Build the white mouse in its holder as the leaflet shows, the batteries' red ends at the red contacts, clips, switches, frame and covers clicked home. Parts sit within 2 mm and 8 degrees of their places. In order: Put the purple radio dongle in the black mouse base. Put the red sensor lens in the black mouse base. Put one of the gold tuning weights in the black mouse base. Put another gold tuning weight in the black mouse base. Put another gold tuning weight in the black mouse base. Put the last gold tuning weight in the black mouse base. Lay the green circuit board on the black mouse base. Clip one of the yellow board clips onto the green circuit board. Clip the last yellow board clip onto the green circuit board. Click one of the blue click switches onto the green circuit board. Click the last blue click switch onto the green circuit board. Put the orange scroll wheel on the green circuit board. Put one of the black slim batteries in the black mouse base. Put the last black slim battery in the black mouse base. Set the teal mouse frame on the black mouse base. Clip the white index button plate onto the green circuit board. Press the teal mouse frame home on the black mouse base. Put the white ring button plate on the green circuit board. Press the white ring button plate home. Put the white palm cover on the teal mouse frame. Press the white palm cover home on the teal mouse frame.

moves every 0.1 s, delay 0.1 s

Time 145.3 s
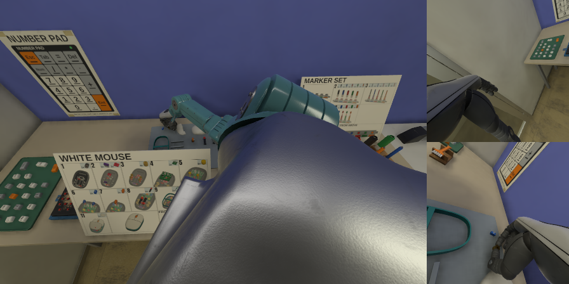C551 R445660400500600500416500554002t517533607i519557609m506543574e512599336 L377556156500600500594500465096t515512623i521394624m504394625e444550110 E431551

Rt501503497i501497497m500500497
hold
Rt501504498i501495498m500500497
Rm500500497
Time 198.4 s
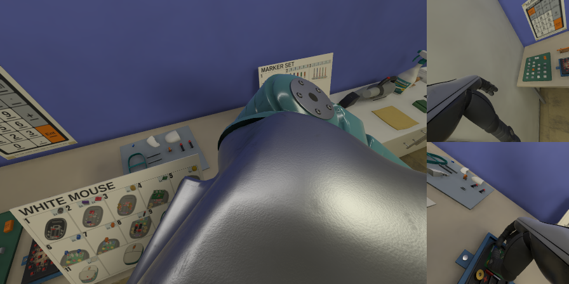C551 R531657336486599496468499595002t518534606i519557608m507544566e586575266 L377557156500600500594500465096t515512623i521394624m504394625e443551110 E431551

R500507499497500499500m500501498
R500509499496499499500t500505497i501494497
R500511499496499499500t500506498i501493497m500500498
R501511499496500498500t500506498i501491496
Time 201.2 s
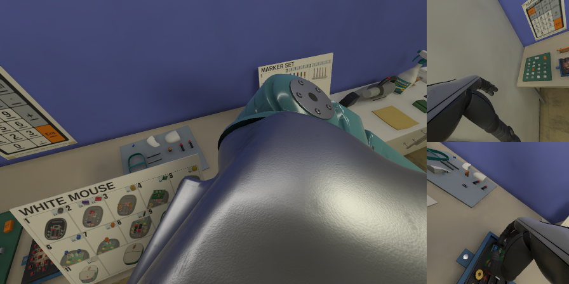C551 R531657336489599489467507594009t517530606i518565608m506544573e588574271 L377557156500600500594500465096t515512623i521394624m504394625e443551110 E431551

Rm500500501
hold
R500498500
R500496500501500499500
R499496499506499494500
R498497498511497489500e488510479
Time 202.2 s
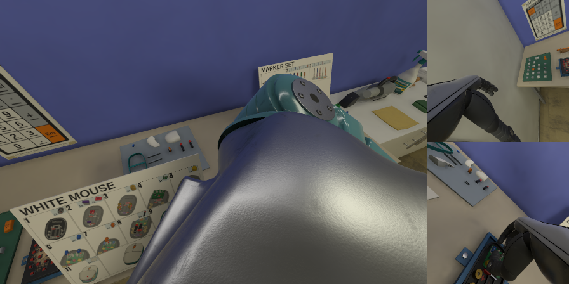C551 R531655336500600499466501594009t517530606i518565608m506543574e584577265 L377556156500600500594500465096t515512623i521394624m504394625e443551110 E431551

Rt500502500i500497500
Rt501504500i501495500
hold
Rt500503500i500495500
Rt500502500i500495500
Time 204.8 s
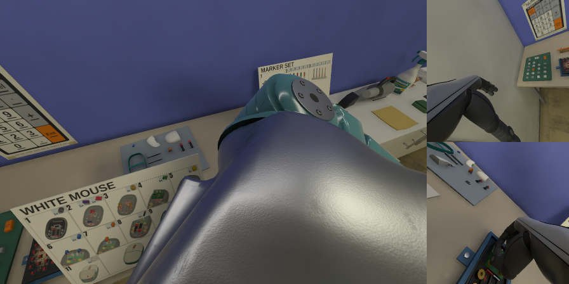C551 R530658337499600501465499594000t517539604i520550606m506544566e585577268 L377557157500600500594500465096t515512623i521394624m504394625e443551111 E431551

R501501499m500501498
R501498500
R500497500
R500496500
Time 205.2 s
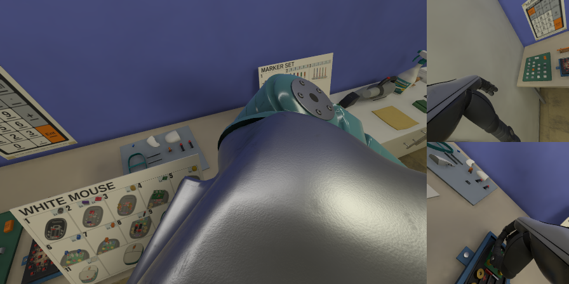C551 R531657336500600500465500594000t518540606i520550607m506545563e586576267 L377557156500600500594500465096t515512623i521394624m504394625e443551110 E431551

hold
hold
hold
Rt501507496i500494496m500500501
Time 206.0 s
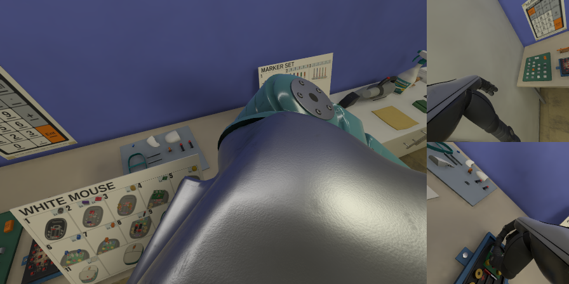C551 R530656336500600500465500594000t518537606i520555607m506544569e586575267 L377557156500600500594500465096t515512623i521394624m504394625e443551110 E431551

Ri498506501m500500504
Rm500499502
hold
hold
hold
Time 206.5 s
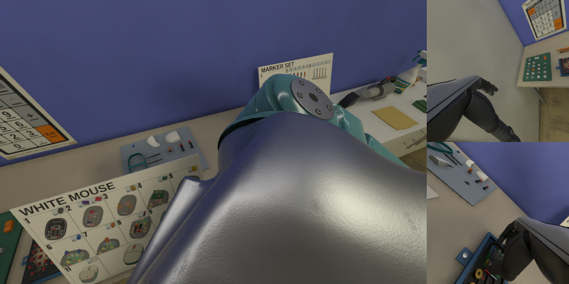C551 R530656336500600500465500594007t518531607i518563608m506544574e586575267 L377557156500600500594500465096t515512623i521394624m504394625e443551110 E431551

R499490500
R495482501500498500500
R482484506501493499500
R466490511502487499500
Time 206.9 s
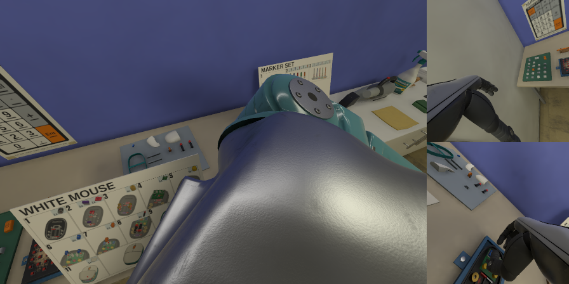C551 R529651336500600500463500593007t518531607i518563608m506544574e587574268 L377557156500600500594500465096t515512623i521394624m504394625e443551110 E431551

R452493514502482499500
R444493516502479499500
R442493517503478499500e489521564
R442493517503478500500e483518566
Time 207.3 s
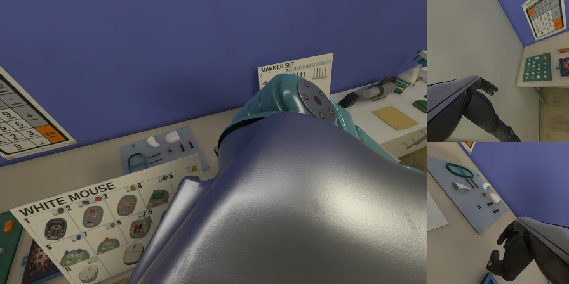C551 R508648343501600504439498579007t518531607i518563608m506544574e586581286 L377557156500600500594500465096t515512623i521394624m504394625e443551110 E431551

R442494517503479500500e476516563
R442496517503480500500e469513560
R442497517503482501500e464510556
R442498517503483501500
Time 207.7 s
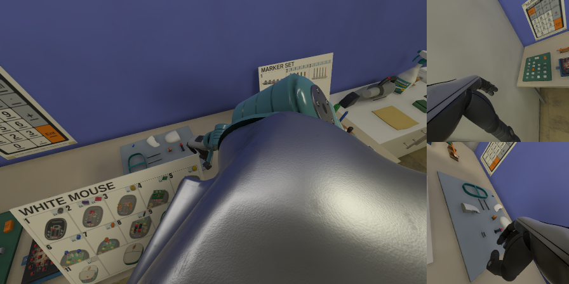C551 R483646350500600509418495557007t518531607i518563608m506544574e575588313 L377556156500600500594500465096t515512623i521394624m504394625e443551110 E431551

R442500516503484501500
R442501516502485501500
R442502517502486502500
R442504517503487502500
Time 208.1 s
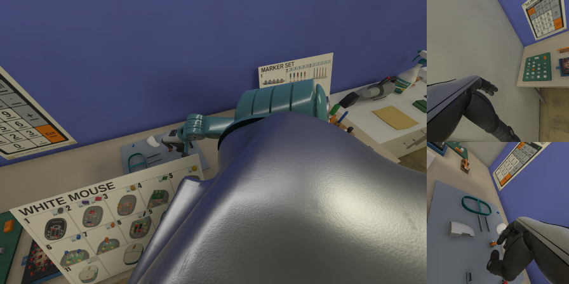C551 R458646357497599513407493536007t518531607i518563608m506544574e556591333 L377556156500600500594500465096t515512623i521394624m504394625e443551110 E431551

R442506516503488502500
R442507516502489502500
R442507516502490502500
R442508515502490503500
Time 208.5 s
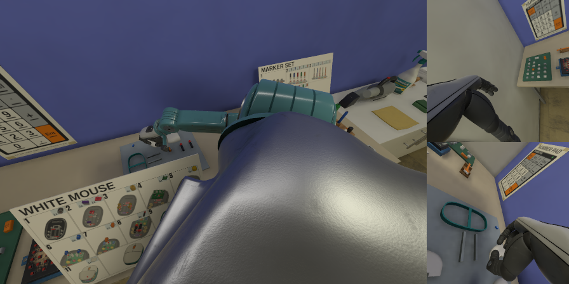C551 R433648365493598516402490520007t518531607i518563608m506544574e533593341 L377556156500600500594500465096t515512623i521394624m504394625e443551110 E431551

R445508513502491503500
R452507511502492502500
R463506508501494502500
R475504505501496502500
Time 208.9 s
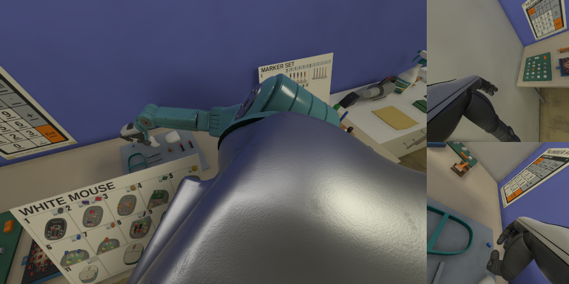C551 R411651371489598518401487507007t518531607i518563608m506544574e510593342 L377556156500600500594500465096t515512623i521394624m504394625e443551110 E431551

R487503501
R496501499
hold
hold
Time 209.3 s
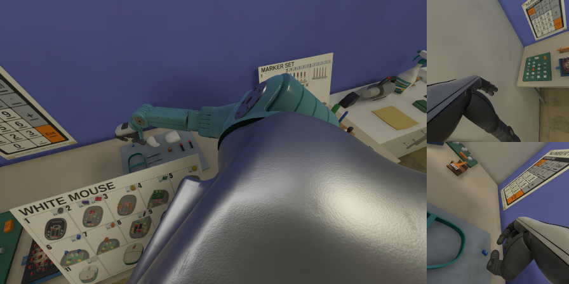C551 R406652372487597518401486505007t518531607i518563608m506544574e502591341 L377556156500600500594500465096t515512623i521394624m504394625e443551110 E431551

hold
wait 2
R500505499500495500500t500502499i500498499
R500510499500492500500t500504498i500496498m500500498
R500512500500494500500t500502499i500498499m499500500
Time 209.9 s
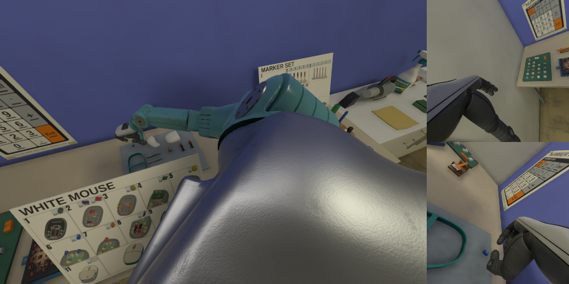C551 R406653372487598518401486502007t518531607i518563608m506544574e502591341 L377556156500600500594500465096t515512623i521394624m504394625e443551110 E431551

R500513500500497500500t500503499i500497499m500500499
R500512500t500499501i500501501m500500501
R500510500t500498501
R500506500
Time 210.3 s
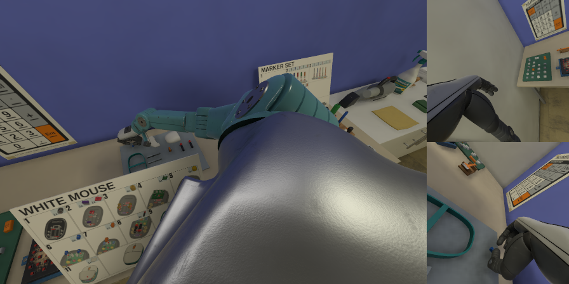C551 R406658372485597517401486496003t518534605i518560607m506543573e499591340 L377557156500600500594500465096t515512623i521394624m504394625e443551110 E431551

Rm500500501
hold
hold
Rt500505500i500495500
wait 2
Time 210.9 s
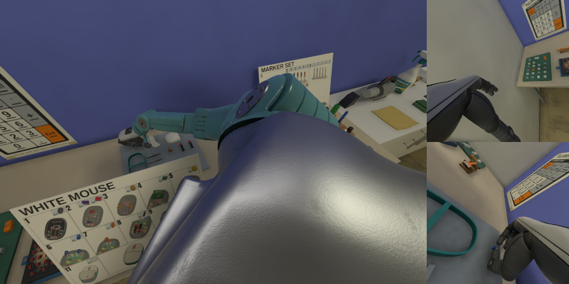C551 R406659372485597517401486496004t518533606i518561608m506543574e498592339 L377556156500600500594500465096t515512623i521394624m504394625e443551110 E431551

Ri501495500
Ri501495500
Rt500501500i501495500
Rt500497500i500499500
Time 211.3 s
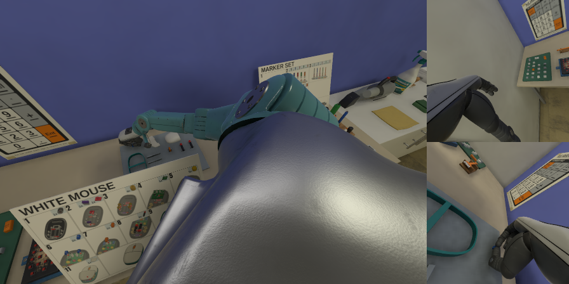C551 R406659372485597517401486496000t518537606i519555608m506543574e498592339 L377556156500600500594500465096t515512623i521394624m504394625e443551110 E431551

Rt500500499i500498499m500500499
Rt500503497i500497497m500500497
Rt500504498i500496498
Ri501496498m500500497
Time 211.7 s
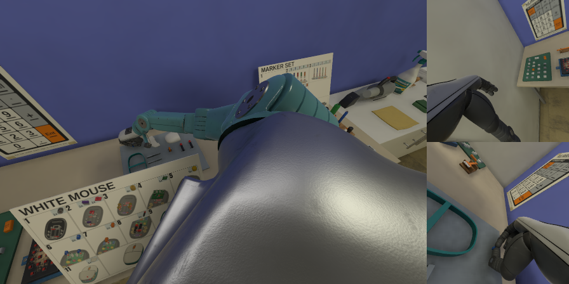C551 R406659372486597517401486496000t518536606i519553608m506543573e498592339 L377556156500600500594500465096t515512623i521394624m504394625e443551110 E431551

Rt501505499i501495498m500500497
Rt501505498i501495497m500500497
Rt501506498i501494497m500500497
R500501500
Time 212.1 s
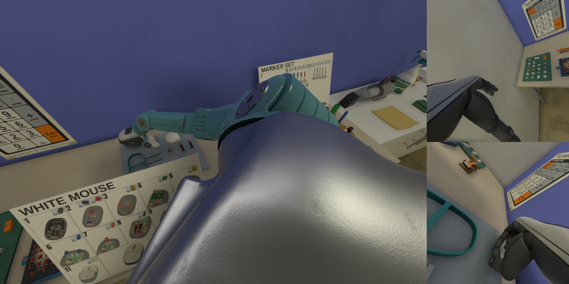C551 R406659372485597517401486496000t518536606i519553608m506544569e498592339 L377556156500600500594500465096t515512623i521394624m504394625e443551110 E431551

R500496500t501506497m500500497
R500488500
R502481500500499500500m500500497
R506479499500498500500
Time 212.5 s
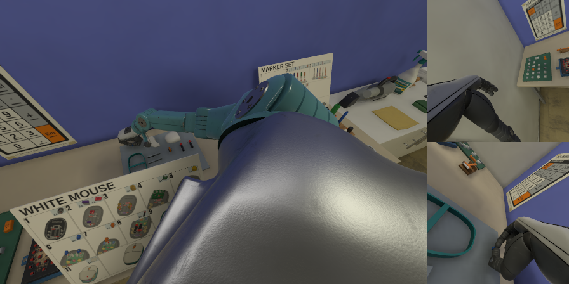C551 R406657372485597517401486496000t518536607i519553608m506544566e499591340 L377557156500600500594500465096t515512623i521394624m504394625e443551110 E431551

R516482496500495500500
R531488493499490500500m500501498
R546492490499485500500
R556493487500482500500
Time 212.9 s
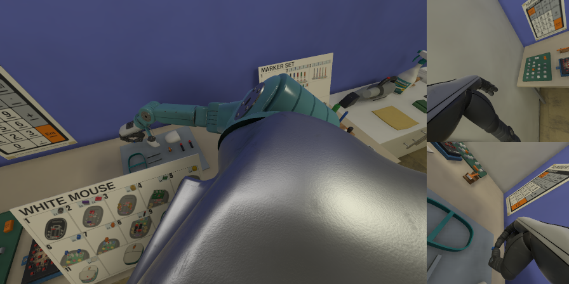C551 R413650370484597516402486488000t518536607i519553608m506544564e510589345 L377557156500600500594500465096t515512623i521394624m504394625e444551110 E431551

R561494485500480500500
R563497485499479500500
R564499485499479500500
R564501485499480500500
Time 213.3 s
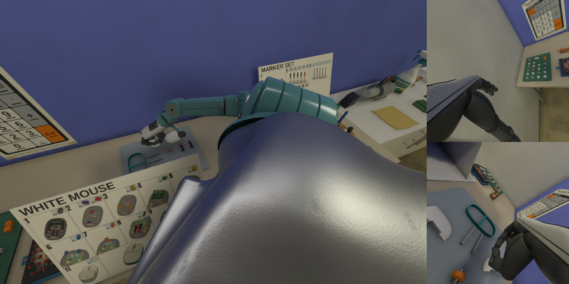C551 R439647364481597511409486461000t518536607i519553608m506545563e534581351 L377556156500600500594500465096t515512623i521394624m504394625e443551110 E431551

R563504486499480500500
R562506486499479500500
R556508487500481500500
R546511490500485499500
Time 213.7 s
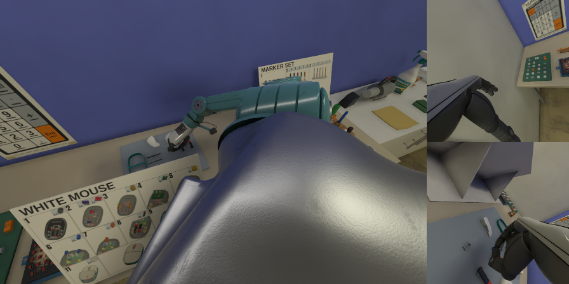C551 R465649357478597505424486436000t518536607i519553608m506545563e551573350 L377556156500600500594500465096t515512623i521394624m504394625e443551110 E431551

R532515494500490499500
R516521497
R505521499
R501516500
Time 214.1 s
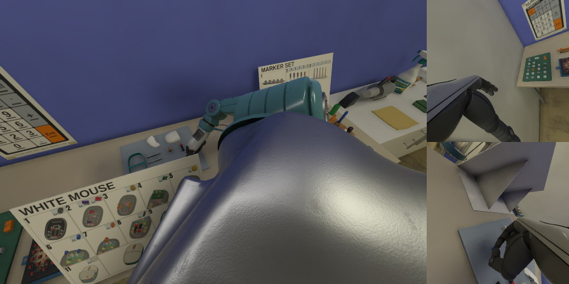C551 R480655354478597501435486425000t518536607i519553608m506545563e557574346 L377557156500600500594500465096t515512623i521394624m504394625e443551110 E431551

R500509500500499500500
hold
hold
hold
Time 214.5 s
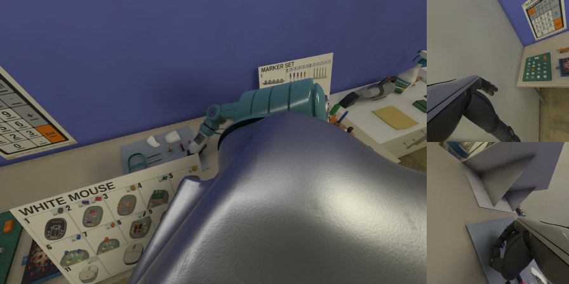C551 R480659354478597501436486425000t518536606i519553608m506545563e556578345 L377556156500600500594500465096t515512623i521394624m504394625e443551110 E431551

Rt500503498i500497498
Rt499500500i500499500
Rt500499500i500501500
Rt500498500i500502500
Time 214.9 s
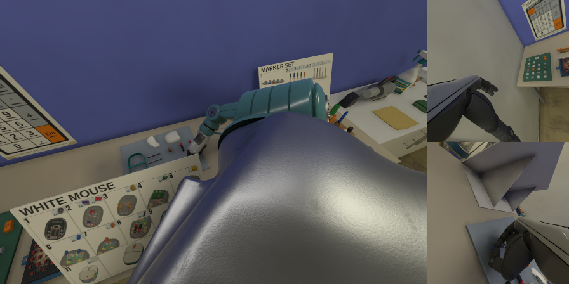C551 R480659354478597501436486425000t518536606i519553608m506545563e556578345 L377556156500600500594500465096t515512623i521394624m504394625e443551110 E431551

Rt501497500i500503500
Rt500494501i499508500m500499503
Rt500497500m500499507
Rt499500500m500499509
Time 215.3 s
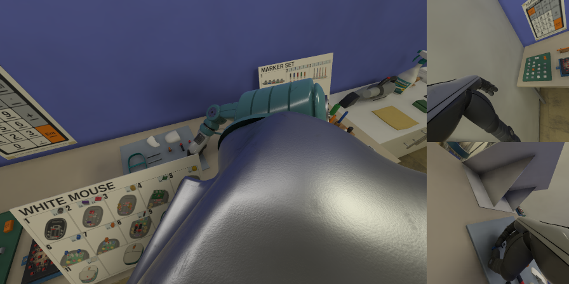C551 R480659354478597501436486425003t518533607i519556608m506544563e556578345 L377556156500600500594500465096t515512623i521394624m504394625e443551110 E431551

Rt500502500
Rt500501500m500500505
Rm500500502
Rm500500502
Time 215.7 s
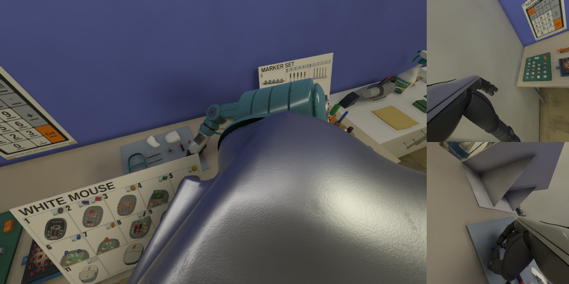C551 R480659354478597501436486425005t518533607i518562608m506543573e556578345 L377556156500600500594500465096t515512623i521394624m504394625e443551110 E431551

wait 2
Re501504497
Re502514489
Re502522482
Re500525479
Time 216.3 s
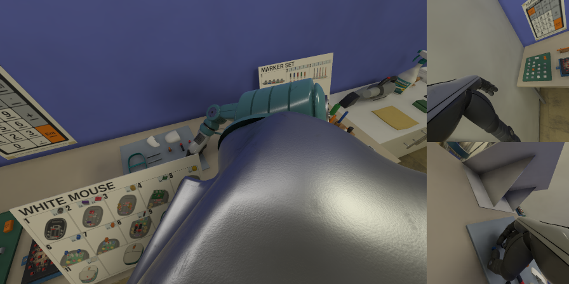C551 R480659354478597501436486424005t518533607i518562608m506543574e556580343 L377556156500600500594500465096t515512623i521394624m504394625e443551110 E431551

Re498526478
Re495526477
Re493521481
hold
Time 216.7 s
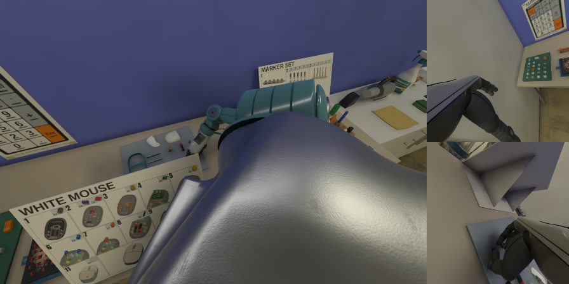C551 R480659354477597501436486425005t518533607i518562608m506543574e555591334 L377556156500600500594500465096t515512623i521394624m504394625e443551110 E431551

hold
hold
R500492500500502500500
R500484500500506499500
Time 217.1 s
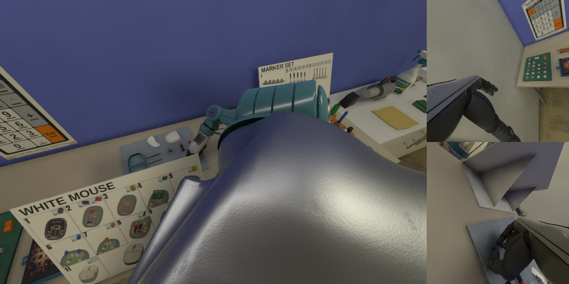C551 R480659354478597501436486425005t518533607i518562608m506543574e554594331 L377557156500600500594500465096t515512623i521394624m504394625e443551110 E431551

R500486500499516497500
R500494500499526496500
R500498500498534496500
R500498500498539495500e517507470
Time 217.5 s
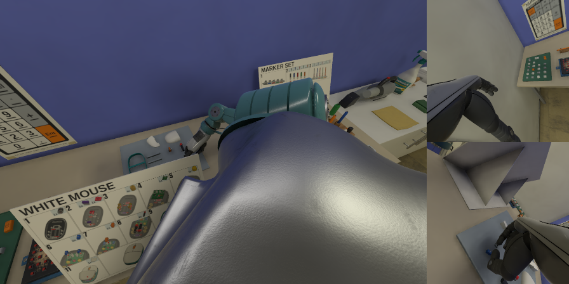C551 R480655354482598505420489441005t518533607i518562608m506543574e560593328 L377557156500600500594500465096t515512623i521394624m504394625e443551110 E431551

R500497500497541495500
R500497501496542496500
R500497501495542497500e495522459
R500497501495541497500
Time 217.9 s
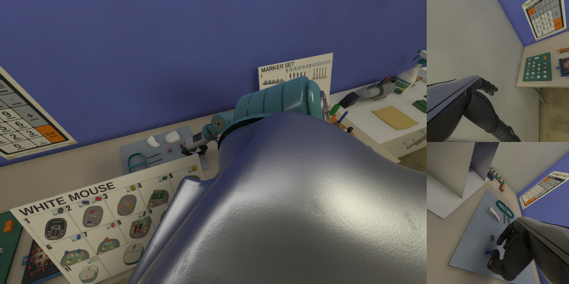C551 R480654355494600508400494497005t518533607i518562608m506543574e565597315 L377557156500600500594500465096t515512623i521394624m504394625e443551110 E431551

R501498502495538498500
R501499502496534498500
R501499501497527499500e485511480
R500499500498518499500e495503493
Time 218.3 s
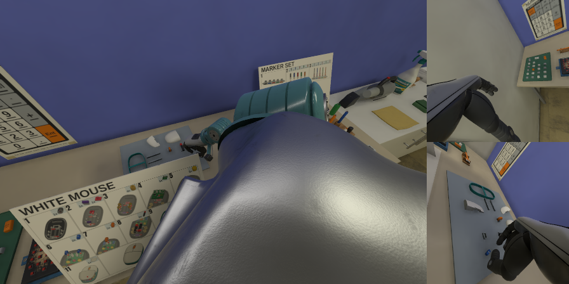C551 R481652355499600502414498551005t518533607i518562608m506543574e558606298 L377556156500600500594500465096t515512623i521394624m504394625e443551110 E431551

R500500500499509499500
R500500500499503500500
hold
hold
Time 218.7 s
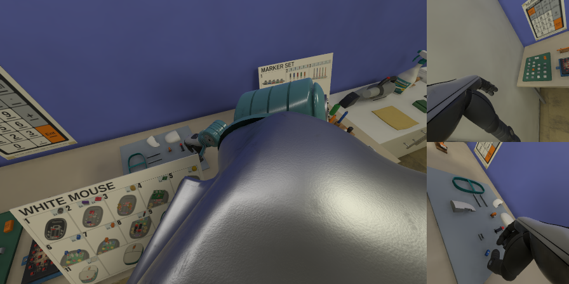C551 R481652355500600500424500565005t518533607i518562608m506543574e556608296 L377557156500600500594500465096t515512623i521394624m504394625e443551110 E431551

hold
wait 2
R500506500501499500500t500496500i499504500
R500511500501498500500
R500513500
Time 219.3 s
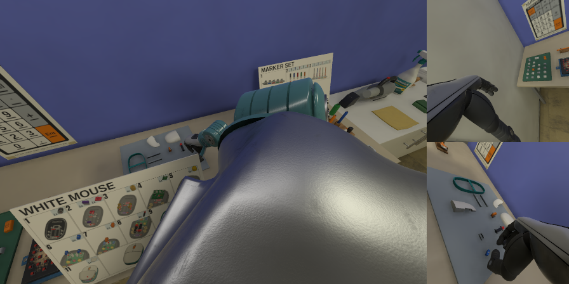C551 R481653355500600500423500564006t518532607i518562608m506543574e556608296 L377557156500600500594500465096t515512623i521394624m504394625e443551110 E431551

R500512500i500501499
R500511500e502499503
R500509500e504498506
R500506500
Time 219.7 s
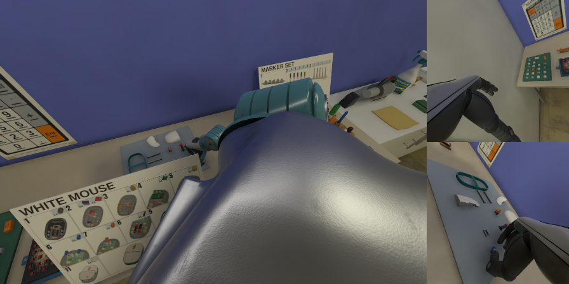C551 R481658355500600500423500563010t518529607i517565608m506543574e557607296 L377557156500600500594500465096t515512623i521394624m504394625e443551110 E431551

hold
hold
hold
Rt500505500i500495501
hold
